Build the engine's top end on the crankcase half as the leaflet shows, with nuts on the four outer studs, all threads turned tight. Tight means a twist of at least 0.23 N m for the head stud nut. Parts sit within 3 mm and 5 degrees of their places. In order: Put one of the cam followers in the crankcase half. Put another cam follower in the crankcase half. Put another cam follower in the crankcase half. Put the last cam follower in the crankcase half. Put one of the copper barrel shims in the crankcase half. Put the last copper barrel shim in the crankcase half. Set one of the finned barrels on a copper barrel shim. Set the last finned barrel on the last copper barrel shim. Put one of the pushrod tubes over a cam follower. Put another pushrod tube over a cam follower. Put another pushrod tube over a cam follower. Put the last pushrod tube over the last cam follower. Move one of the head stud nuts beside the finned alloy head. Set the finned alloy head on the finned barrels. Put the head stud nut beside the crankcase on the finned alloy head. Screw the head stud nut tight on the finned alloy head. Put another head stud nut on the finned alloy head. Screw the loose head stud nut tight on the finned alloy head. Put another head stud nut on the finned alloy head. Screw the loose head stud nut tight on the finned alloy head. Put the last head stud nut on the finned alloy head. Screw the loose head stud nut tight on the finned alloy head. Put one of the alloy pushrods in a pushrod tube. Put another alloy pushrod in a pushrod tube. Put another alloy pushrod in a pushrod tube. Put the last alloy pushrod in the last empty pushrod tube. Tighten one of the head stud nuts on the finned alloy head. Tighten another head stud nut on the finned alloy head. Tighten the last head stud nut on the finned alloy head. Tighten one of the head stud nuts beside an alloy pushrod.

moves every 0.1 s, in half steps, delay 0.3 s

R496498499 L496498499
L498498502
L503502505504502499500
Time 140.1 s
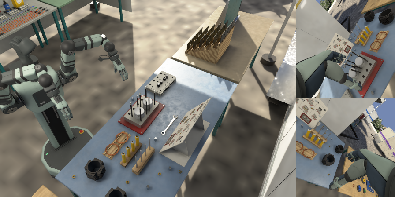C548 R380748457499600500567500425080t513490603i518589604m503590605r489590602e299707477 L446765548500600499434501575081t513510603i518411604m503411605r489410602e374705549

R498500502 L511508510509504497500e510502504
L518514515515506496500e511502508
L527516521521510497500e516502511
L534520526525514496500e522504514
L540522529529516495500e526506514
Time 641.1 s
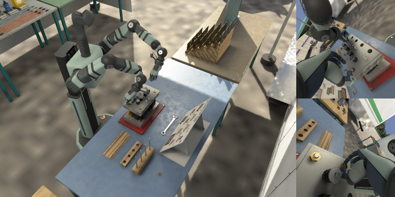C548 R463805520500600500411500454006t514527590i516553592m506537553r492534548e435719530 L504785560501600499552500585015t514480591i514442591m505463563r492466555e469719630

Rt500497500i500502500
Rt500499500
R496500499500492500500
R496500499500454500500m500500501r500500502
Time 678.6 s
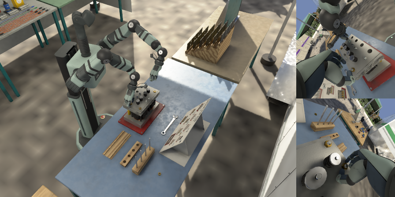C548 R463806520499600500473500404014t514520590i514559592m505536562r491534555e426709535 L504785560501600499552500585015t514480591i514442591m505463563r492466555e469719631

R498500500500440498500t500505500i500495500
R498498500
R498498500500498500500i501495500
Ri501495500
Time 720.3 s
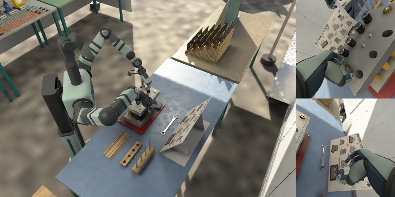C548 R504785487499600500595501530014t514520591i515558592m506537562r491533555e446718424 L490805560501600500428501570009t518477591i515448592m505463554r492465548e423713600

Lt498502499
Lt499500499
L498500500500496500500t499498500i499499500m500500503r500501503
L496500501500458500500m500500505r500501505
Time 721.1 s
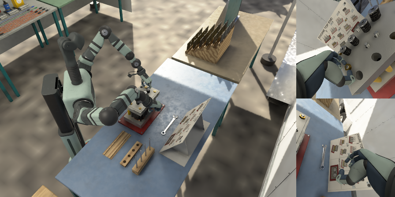C548 R504785487499600500595501530014t514520591i515558592m506537562r491533555e446718424 L490806560500600500410500543012t515478591i514444592m505463558r492466552e422710596

L498498500502396500500
L498498500502394498500
L498500500502390498500t501499500
L496502501500390500500
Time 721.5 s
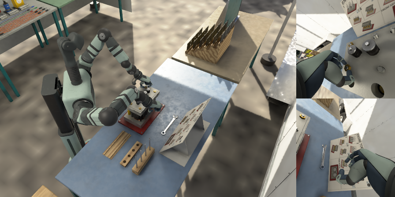C548 R504785487499600500595501530014t514520591i515558592m506537562r491533555e446718424 L490806560499600499406499466012t514478591i514444592m505463560r492466554e426705573

L496500501500392500500i500501500m500500502r500500502
L494500499500422500500i501504500
Li501505500r500500501
L495500503500494502500t499500500i501505500
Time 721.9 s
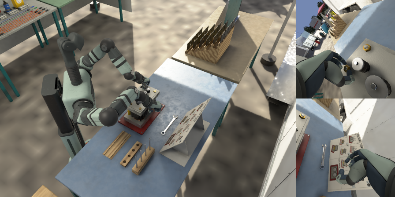C548 R504785486499600500595501530014t514520591i515558592m506537562r491533555e446718424 L490806560500600500462500408012t515478591i514444592m505463561r492466554e433713555

Lt500498499i500501499
L496498499500500500500t500494498i500503498m500500499r500500498
L496498499500502500500t501492497i501505497m500500497
L498498502500534500500t500496499i501504498r500500497
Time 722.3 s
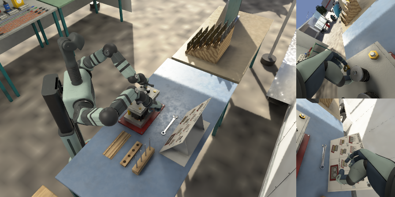C548 R504785487499600500595501530014t514520591i515558592m506537562r491533555e446718424 L490806560500600500475499403009t515477591i515449592m505463562r492466555e435715553

L499498504500578500500t500497499m500500497e478464547
L499498504500602500500i500504498m500500497r500500498
L497498504500608500500t499496498r500500498
L497498506498608500500i500503499m500500497r500500498
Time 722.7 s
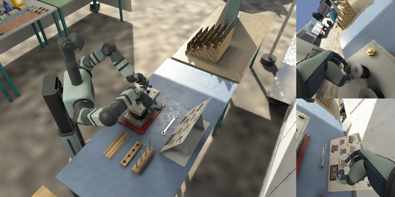C548 R504785486499600501595501530014t514520591i515558592m506537562r491533555e446718424 L490806560499600500449500414007t515475590i516449591m505463559r492466553e432711557

L499498506498606500500t499494497i501504498r500500498
L501498506500604498500t498493497i501505498m500500498r500500498
L501498506500604498500t498492496i501506497m500500498r500500498
L503500507500606498500t498491496r500499498
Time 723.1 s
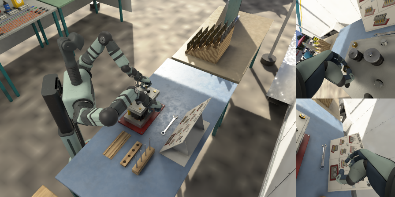C548 R504785486499600500595501530014t514520591i515558592m506537562r491533555e446718424 L490806559499600499402499479006t516475590i515450591m505463556r492466550e425705577

L505500509500608500500m500499498
L505498509498584498500t499496498i501503498m500500499
L507498509498540498500t499500500i500500501m500500501r500501501
Lt499501500i500499500
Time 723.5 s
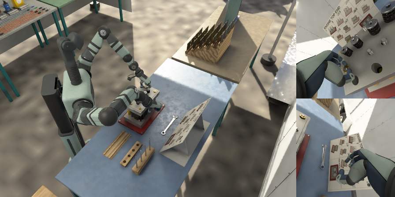C548 R504785487499600500595501530014t514520591i515558592m506537562r491533555e446718424 L489806559499600500417499556006t517475590i515450591m506463554r492465548e423711597

Lt497501500i500499500
Lt497501499i500499499
Li500498500
Lt498502500i500497500
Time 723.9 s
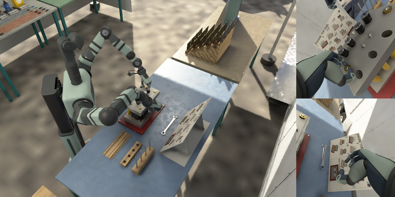C548 R504785487499600500595501530014t514520591i515558592m506537562r491533555e447718424 L490806559500600499429501570008t519477591i515449591m505463554r492466549e423713600

Lt498502500
Lt498502500i500499500
Lt498501500
Lt500499500m500500501r500500501
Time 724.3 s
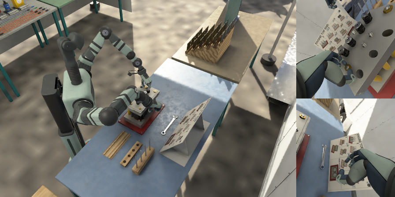C548 R504785487499600500595501530014t514520591i515558592m506537562r491533555e446718424 L491806560501600500428501570012t517479591i515446591m505463554r492466549e423713600

Lt499498500i499498500m500501504r500500503
Lm500500505r500500504
Lt499498500m500500505r500500504
hold
L498500498
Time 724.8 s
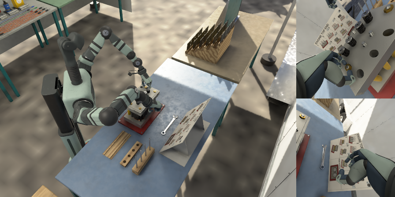C548 R504785487499600500595501530014t514520591i515558592m506537562r491533555e446718424 L491806560500600500428501570012t515479591i515445591m505464557r492466551e423713600

hold
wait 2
L496498499500454500500t501498499e496490489
L496498499500408500500
L494498497500394500500
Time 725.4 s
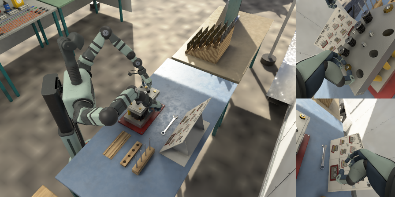C548 R504785487499600500595501530014t514520591i515558592m506537562r491533555e446718424 L491806560500600500428501570012t514478591i514444591m505463561r492466554e423713599

L497498495500394500500
L498498498502394500500
L498498500502394498500
L500498502502394498500
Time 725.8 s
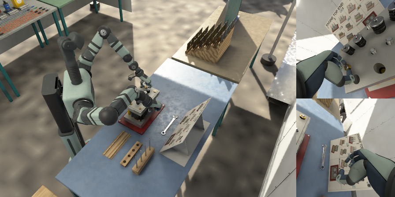C548 R504785487499600500595501530014t514520591i515558592m506537562r491533555e446718424 L490806560499600499401499513011t515477590i514444591m505463561r492466554e424706586

L498500502500390500500
L496500501500390500500
L494500501502392500500t499500500m500500502r500500502e543556438
L494500501502426500500t499501500i500504500
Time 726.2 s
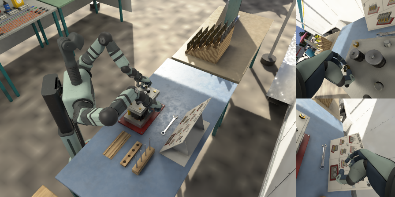C548 R504785487499600500595501530014t514520591i515558592m506537562r491533555e446718424 L490806560499600499422499437011t515477590i514444591m505463561r492466554e430708562

L496500501500472500500i500504501
Li501504501
Li501505500
Lt500497500i500502499m500500499r500500499
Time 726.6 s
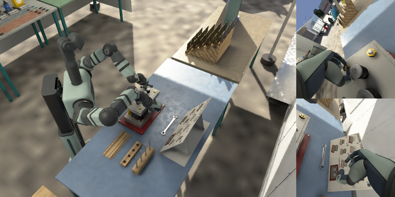C548 R504785486499600500595501530014t514520591i515558592m506537562r491533555e446718424 L490806560499600499475499403010t514477590i515446591m505463562r492466555e436716554

Lt501494498i501505497m500500497r500500498
Lt501490497i501508495r500500497
L496498499500502500500m500500497
L498498502500538500500t501491497i502510495m500500497r500500498
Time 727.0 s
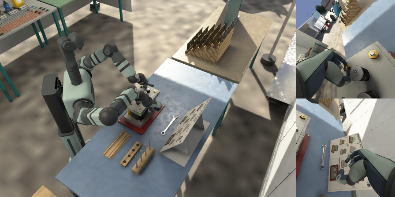C548 R504785487499600500595501530014t514520591i515558592m506537562r491533555e446718424 L490806560500600499475499403009t514477590i515448592m506463562r492466555e436716554

L500498502500582500500r500500498
L497498504500604498500i502509496m500500497r500500498
L497500504498610498500t500491496i501509495r500500498e471466590
L499500504500608500500m500500497r500500498
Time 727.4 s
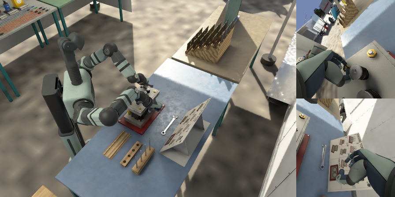C548 R504785486499600501595501530014t514520591i515558592m506537562r491533555e446718424 L490806560499600500456499410006t515475590i515449592m506463558r492466552e433711558

L499500504500604500500r500500498
L501498504500604500500m500500498r500499498
L501498506500604498500
L503498507498606498500
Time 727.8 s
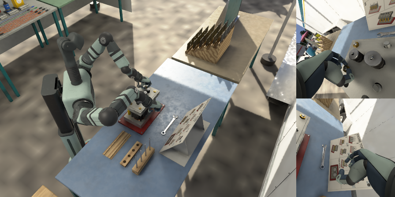C548 R504785487499600500595501530014t514520591i515558592m506537562r491533555e446718424 L490806559499600500404499471006t516475590i515450591m506463555r492466550e426706579

L503498505498608500500i501507496m500499499r500499499
L505498505498580498500t499495498i501503498
L505498505499538496500t499500500i500500501m500500501r500501500
L504498503500510498500t499501500i500499500m500501501r500501501
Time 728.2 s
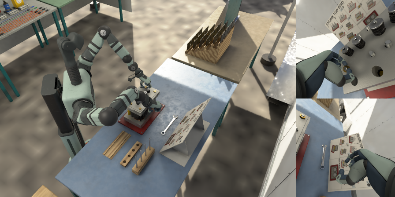C548 R504785487499600500595501530014t514520591i515558592m506537562r491533555e446718424 L490806559499600500412499548006t517475591i515450591m506463553r492465548e423712599

L502498502
Lt499501499i500498499
Lt499502500i500498500
Lt499503500i500497500
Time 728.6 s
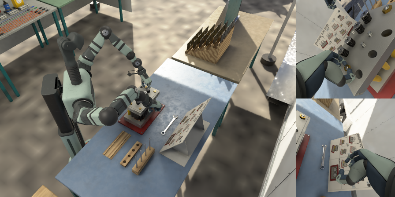C548 R504785487499600500595501530014t514520591i515558592m506537562r491533555e446718424 L490806559500600500429500570008t517477591i515449592m506463554r492466548e423713601

hold
L498500500500470500500e498496498
L496500499500426500500t499499499i499498500m500500503r500500503
L496498499500400500500t499497499m500500505r500501505
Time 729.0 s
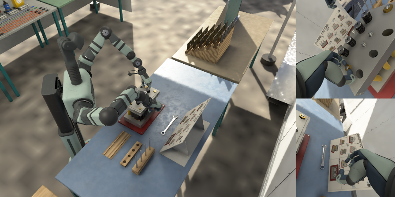C548 R504785487499600500595501530014t514520591i515558592m506537562r491533555e446718424 L491806560501600500429501570012t516479591i515447591m506463554r492466549e423714601

L496498499500396500500m500500505
L496498499500396500500t499498500m500500505r500500503
L498498500500396500500
L498498500502394500500
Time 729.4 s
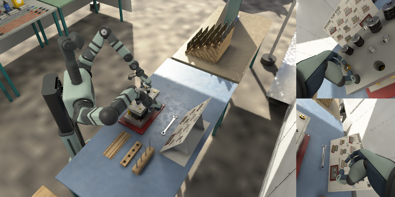C548 R504785487499600500595501530014t514520591i515558592m506537562r491533555e446718424 L490806560500600500402500520012t515479590i514445591m506463557r492466552e424708590

L498500500502392500500
L496500499502390500500
L496500501500390500500
L494502499500410500500i500503500m500500501r500500501
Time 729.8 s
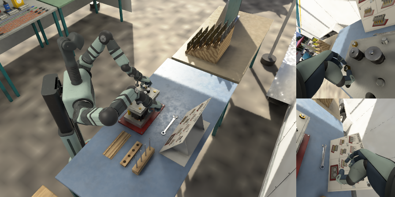C548 R504785487499600500595501530014t514520591i515558592m506537562r491533555e446718424 L490806560499600499417499444011t514478591i514444591m506464561r492466554e430708565

L494502499500454500500i500504500
Lt500501500i500504500r500500501
Lt500499500i500501500
Lt500496499i500502499m500500499r500500499
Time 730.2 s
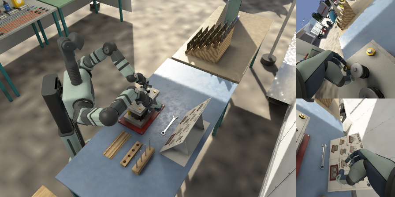C548 R504785487499600500595501530014t514520591i515558592m506537562r491533555e446718424 L490806560500600499474499403010t514477590i515446591m506464562r492466555e436716554

Lt501492497i501505497m500500497r500500497
Lt501491497i502508496
Lt501493497m500500497
L500498502500522500500t501492497i501509496m500500497r500500498
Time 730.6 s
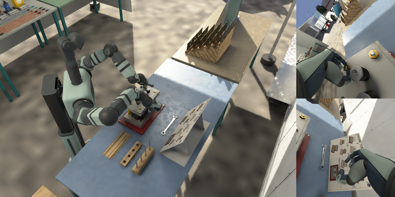C548 R504785487499600500595501530014t514520591i515558592m506537562r491533555e446718424 L490806560500600499476500403007t514475590i515447591m506464562r492466555e436716554

L502498502500566500500i501509496r500500498
L502498502500598500500t501491497m500500497r500500498
L500498502500608500500r500500498e468464582
L502498502500608500500
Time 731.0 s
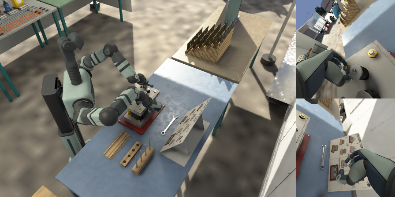C548 R504785487499600500595501530014t514520591i515558592m506537562r491533555e446718424 L490806560500600500462500407006t514474590i515448591m506463558r492466551e434712557

L502498502500606500500m500500498r500499498
L502500502498604500500e473498603
L502500502498602500500e476508593
L504498503500604498500t501490495m500499499r500499499
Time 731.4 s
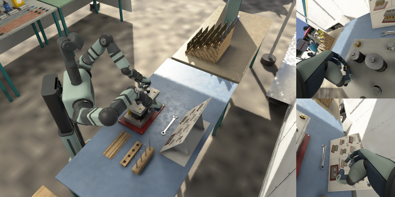C548 R504785487499600500595501530014t514520591i515558592m506537562r491533555e446718424 L490806560499600500407499464006t514475590i515449591m506463555r492466549e426706577

L504498501500606498500
L504498501498596500500t501493497i501504498
L504498503498556500500t499498500i500501500m500501500
Lt499500500i500499500m500501501r500501501
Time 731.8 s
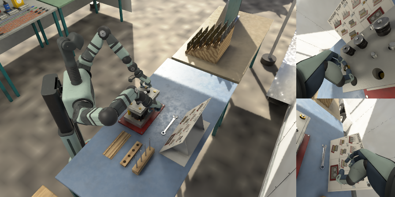C548 R504785487499600500595501530014t514520591i515558592m506537562r491533555e446718424 L490806559500600500409500541006t515475591i515450591m506463553r492465548e423710596

Lt498501500
Li500498500
L500500500t499501499i500498500
Lt498502500i499497500
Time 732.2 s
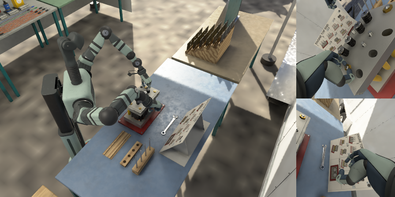C548 R504785487499600500595501530014t514520591i515558592m506537562r491533555e446718424 L490806560501600500428501570007t516476591i515449591m506463554r492465548e423713599

Lt498502499
L498500500500486500500
L496500499500444502500
L494498499500408502500
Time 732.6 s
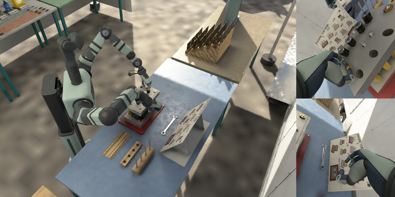C548 R504785487499600500595501530014t514520591i515558592m506537562r491533555e446718424 L491806560501600499428501570011t515478591i515447591m506464554r492465548e424713599

L494498499502396500500
L496498499502396500500t501499500i500499500m500500502r500500501
L498498500500396500500
L498500502500396500500t501498500m500500503r500501503
